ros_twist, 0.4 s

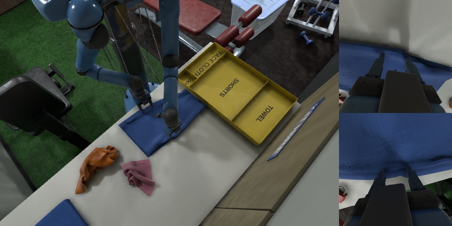R 245 -175 27, 25 -4 -97, -17 -99 0, 60. L 482 -171 29, 7 0 -100, 0 -100 0, 59. Base. Camera 781 -435 1206, -32 26 -91, 70 71 -4

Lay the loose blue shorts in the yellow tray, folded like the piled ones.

right_twist: {linear: {x: 0.005, y: 0.000, z: -0.031}, angular: {x: 0.00, y: 0.00, z: 0.00}}
right_gripper: {position: 0.060}
left_twist: {linear: {x: 0.002, y: 0.002, z: -0.029}, angular: {x: 0.00, y: 0.00, z: 0.00}}
left_gripper: {position: 0.059}
cmd_vel: {linear: {x: 0.000, y: 0.000}, angular: {z: 0.000}}
